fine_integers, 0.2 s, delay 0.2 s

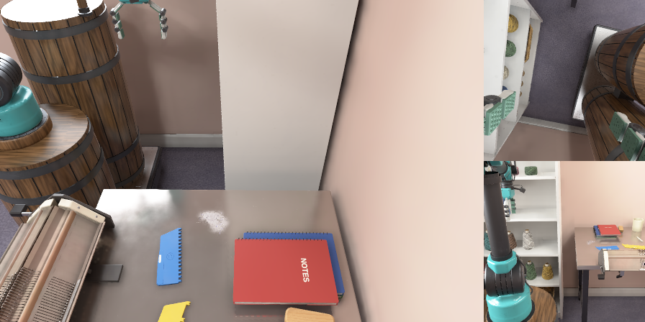R 122 413 273, 0 0 -100, 0 -100 0, 116. Camera 1156 723 715, -74 -1 -67, -1 100 0
12160,41337,27263,31410,0,-8,11600

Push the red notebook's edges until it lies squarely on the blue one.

13925,41901,26855,31663,-4,-18,7600
